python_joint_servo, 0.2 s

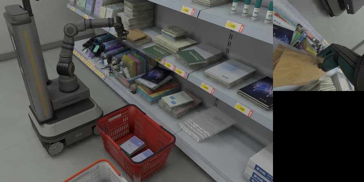R joints -42 21 -74 82 -122 -81 -23, 556 -26 655, 90 18 -39, -43 47 -77, 0, tips -4 37 100, 18 40 103, 4 49 107. Torso joints 14. Base. Camera -421 -1533 1378, 48 68 -56, 82 -58 0
arm.servo_j([-0.735, 0.373, -1.287, 1.429, -2.132, -1.406, -0.394])
arm.gripper.move(0.000)
arm.move_thumb(-0.004, 0.037, 0.100)
arm.move_index(0.018, 0.040, 0.103)
arm.move_middle(0.004, 0.049, 0.107)
torso.move(0.014)
base.move(0.000, 0.000, 0.000)

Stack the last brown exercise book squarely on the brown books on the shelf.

arm.servo_j([-0.874, 0.331, -1.360, 1.490, -2.179, -1.300, -0.278])
arm.move_thumb(0.008, 0.056, 0.092)
arm.move_index(0.016, 0.022, 0.092)
arm.move_middle(0.004, 0.041, 0.103)
